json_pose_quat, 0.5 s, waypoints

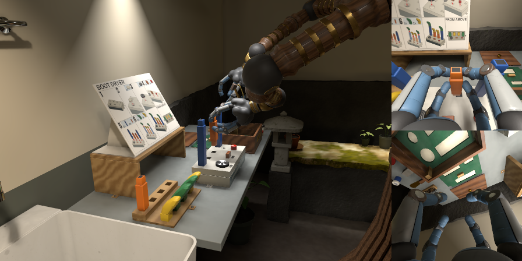R 680 -458 268, 51 -18 -84, 85 21 48, 70, tips 0 -45 178, 45 0 179, 0 44 179, -45 0 179. L 688 -115 216, 90 -9 -42, 22 -74 64, 39, tips 0 26 178, 27 -3 177, 3 -32 177, -29 3 178. Base. Camera 416 1149 555, 27 -92 -28, -96 -27 -3
{"right": {"position": [0.680, -0.458, 0.268], "rotation": [0.266, 0.619, 0.732, 0.100], "gripper": 0.070, "thumb": [0.000, -0.045, 0.178], "index": [0.045, 0.000, 0.179], "middle": [0.000, 0.044, 0.179], "ring": [-0.045, 0.000, 0.179]}, "left": {"position": [0.688, -0.115, 0.216], "rotation": [0.231, 0.794, 0.281, 0.487], "gripper": 0.039, "thumb": [0.000, 0.026, 0.178], "index": [0.027, -0.003, 0.177], "middle": [0.003, -0.032, 0.177], "ring": [-0.029, 0.003, 0.178]}, "base": [0.000, 0.000, 0.000]}

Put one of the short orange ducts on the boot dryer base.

{"right": {"middle": [0.000, 0.045, 0.179]}, "left": {"position": [0.693, -0.125, 0.190], "rotation": [0.234, 0.795, 0.279, 0.485], "gripper": 0.024, "thumb": [0.001, 0.017, 0.173], "index": [0.013, 0.009, 0.170], "middle": [-0.010, -0.018, 0.170], "ring": [-0.014, -0.009, 0.171]}}
